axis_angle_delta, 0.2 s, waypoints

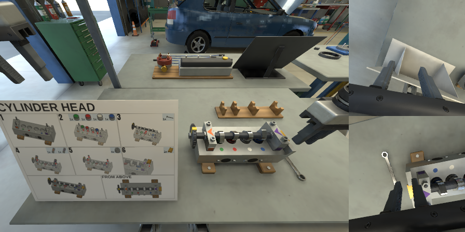R 292 -359 150, -1 0 -100, -3 100 0, 21. L 370 330 297, 0 0 -100, 20 -98 0, 50. Base. Head 0 47. Camera 120 0 430, 68 0 -73, 0 -100 0

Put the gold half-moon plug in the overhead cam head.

right position: 2.0 -2.3 2.1; rotation: -0.56 0.82 -0.09 0.2; gripper: 6.1
left position: 0.0 0.0 0.0; rotation: 0.00 0.01 -1.00 0.5
base: 0.1 0.0 0.0
